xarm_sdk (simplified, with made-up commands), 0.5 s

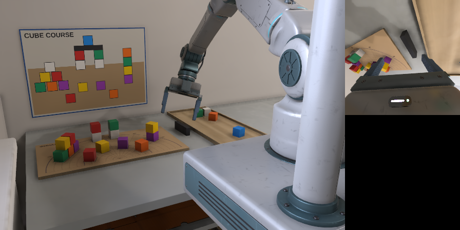R 620 0 73, -27 37 -89, -38 -89 -26, 106. Base. Camera -318 469 382, 87 -41 -29, -43 -90 -1
arm.set_servo_cartesian([620.0, 0.0, 73.3, -163.8, 22.3, -17.0])
arm.set_gripper_position(818)
base.move(0.0, 0.0, 0.0)

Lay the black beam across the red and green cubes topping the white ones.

arm.set_servo_cartesian([618.6, -7.1, 69.8, -163.3, 32.8, -35.6])
